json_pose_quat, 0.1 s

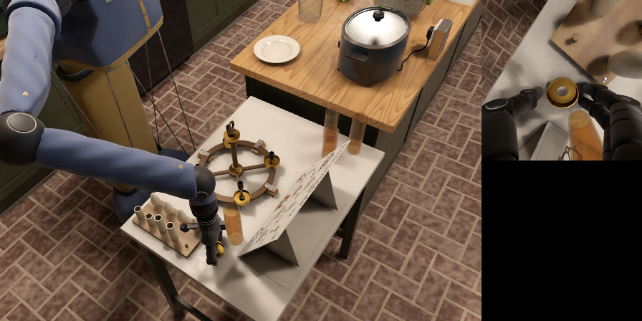R 721 -486 22, 0 0 -100, -48 88 0, 64, tips 0 -44 177, 15 42 178, -15 43 178. Base. Camera 1180 -1000 1255, -34 54 -77, 88 46 -7
{"arm": {"position": [0.721, -0.486, 0.022], "rotation": [0.002, -0.248, 0.969, -0.001], "gripper": 0.064, "thumb": [0.000, -0.044, 0.177], "index": [0.015, 0.042, 0.178], "middle": [-0.015, 0.043, 0.178]}, "base": [0.000, 0.000, 0.000]}

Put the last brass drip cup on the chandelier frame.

{"arm": {"rotation": [0.002, -0.247, 0.969, -0.002], "gripper": 0.054, "thumb": [0.000, -0.039, 0.177], "index": [0.015, 0.037, 0.178], "middle": [-0.015, 0.038, 0.178]}}
